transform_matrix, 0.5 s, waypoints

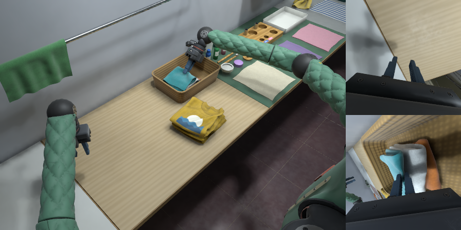R 960 -327 83, 0 65 -76, 0 -76 -65, 9. L 838 375 153, -5 -7 -100, -57 -82 9, 33. Base. Camera 144 620 1027, 48 -51 -71, -71 -70 2
right matrix: 1.000 -0.003 -0.003 0.960 0.000 -0.758 0.652 -0.327 -0.004 -0.652 -0.758 0.083; gripper: 0.009
left matrix: 0.819 -0.571 -0.051 0.838 -0.573 -0.816 -0.069 0.375 -0.002 0.086 -0.996 0.153; gripper: 0.033
base: 0.000 0.000 0.000

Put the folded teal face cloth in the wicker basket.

right matrix: 1.000 -0.004 -0.003 0.960 -0.001 -0.780 0.626 -0.340 -0.004 -0.626 -0.780 0.077; gripper: 0.005
left matrix: 0.819 -0.571 -0.051 0.838 -0.573 -0.816 -0.070 0.375 -0.001 0.087 -0.996 0.153
